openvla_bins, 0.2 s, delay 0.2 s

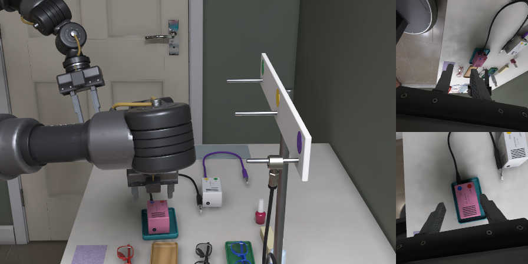R -106 145 1298, -5 60 80, 99 -5 10, 69. L -277 -39 1411, 25 97 -7, 97 -25 4, 35. Camera 730, 0 -92 -38

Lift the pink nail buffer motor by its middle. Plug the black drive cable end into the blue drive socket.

127 125 125 127 128 129 159 128 128 128 128 128 128 80
